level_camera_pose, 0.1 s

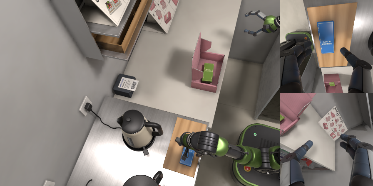R 425 1120 959, -83 30 48, 2 -83 56, 72, tips 0 -45 146, 12 44 147, -12 44 147. L 48 1178 290, 0 100 0, -87 0 50, 75, tips 0 46 146, 12 -46 147, -12 -46 147. Base. Camera 1386, -14 88 45, 99 16 0
R606780490417530548502417556072t500500500i500500500m500500500 L512795322500600500413500550075t500500500i500500500m500500500 B500500500

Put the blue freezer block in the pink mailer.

L512799322500600500413500550075t500500499
